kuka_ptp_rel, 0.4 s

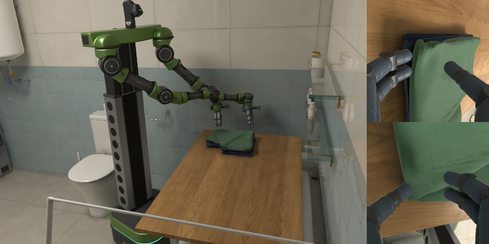R joints -63 47 43 17 -67 121, 403 390 106, 25 -13 -96, 39 -89 22, 40, tips 0 -29 145, 12 28 147, -12 28 146. L joints 50 36 44 78 -107 65, 574 511 103, 46 -50 -73, 25 -72 65, 41, tips 0 30 146, 12 -28 147, -12 -28 147. Torso joints 655. Base. Camera 1592 -1284 909, -63 69 -35, 75 66 -5

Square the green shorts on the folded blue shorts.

R: PTP_REL {A1 2.02, A2 -6.93, A3 13.98, A4 0.05, A5 -5.64, A6 -0.45}
R: GRIP(110.5)
R: SET_thumb({thumb_x 0.0, thumb_y -34.0, thumb_z 0.3})
R: SET_index({index_x 0.0, index_y 33.9, index_z -0.2})
R: SET_middle({middle_x 0.0, middle_y 32.0, middle_z 0.4})
L: PTP_REL {A1 -1.59, A2 -4.69, A3 13.46, A4 -1.89, A5 0.95, A6 7.84}
L: GRIP(55.2)
L: SET_thumb({thumb_x 0.0, thumb_y 3.6, thumb_z 0.0})
L: SET_index({index_x 0.0, index_y -4.2, index_z 0.0})
L: SET_middle({middle_x 0.0, middle_y -4.1, middle_z 0.0})
